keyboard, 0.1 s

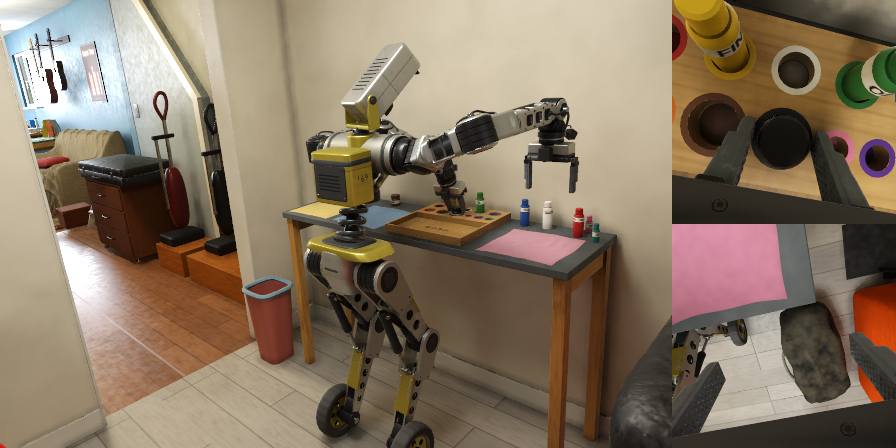R 561 360 1366, 0 100 0, 70 0 -71, 110. L 412 544 1860, 30 91 29, 70 0 -72, 50. Base. Camera 598, -3 29 96, 100 9 0

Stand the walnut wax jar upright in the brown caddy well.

L> a2 r11 s2
